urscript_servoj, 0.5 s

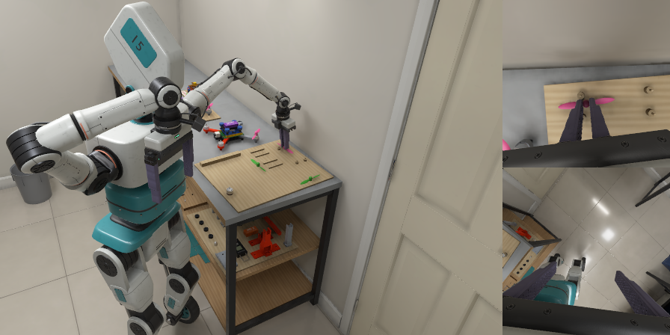R joints 155 42 -113 106 -39 102 -121, 318 -193 403, 0 0 -100, 0 -100 0, 128. L joints -16 111 -45 67 -38 42 15, 257 770 31, 8 15 -99, 89 -45 0, 15. Torso joints 395. Base. Camera 881 -875 1020, -37 75 -54, 89 46 3
servoj([2.7122, 0.7397, -1.9690, 1.8491, -0.6876, 1.7748, -2.1105]) # right
rq_move(0) # right
servoj([-0.2723, 1.9384, -0.7895, 1.1654, -0.6552, 0.7321, 0.2596]) # left
rq_move(226) # left
set_torso([0.395])
set_base([0.000, 0.000, 0.0000])

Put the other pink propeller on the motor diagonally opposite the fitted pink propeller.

servoj([2.7132, 0.7388, -1.9683, 1.8497, -0.6864, 1.7746, -2.1090]) # right
servoj([0.0100, 2.0714, -1.0889, 1.2955, -0.5627, 0.7413, 0.0597]) # left
rq_move(255) # left
set_base([0.000, 0.000, -0.0003])
